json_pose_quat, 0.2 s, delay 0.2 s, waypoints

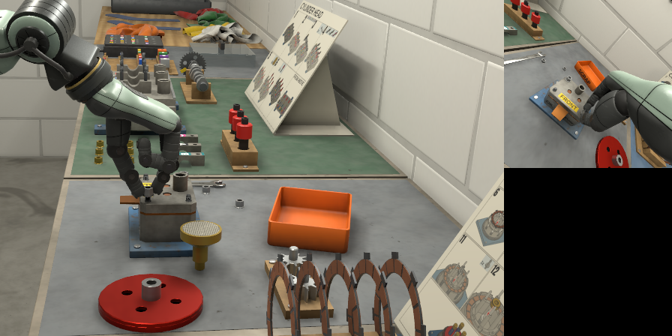R 491 136 96, 5 4 -100, 80 60 7, 0, tips 19 43 148, 22 70 149, 8 53 80, -14 50 71. Camera 911 -761 452, -27 91 -31, 95 30 5
{"arm": {"position": [0.491, 0.136, 0.096], "rotation": [0.015, 0.445, 0.895, 0.030], "gripper": 0.000, "thumb": [0.019, 0.043, 0.148], "index": [0.022, 0.070, 0.149], "middle": [0.008, 0.053, 0.080], "ring": [-0.014, 0.050, 0.071]}}

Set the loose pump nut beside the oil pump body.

{"arm": {"position": [0.491, 0.138, 0.106], "thumb": [0.020, 0.052, 0.146], "index": [0.022, 0.061, 0.146], "middle": [0.008, 0.053, 0.077], "ring": [-0.014, 0.051, 0.068]}}
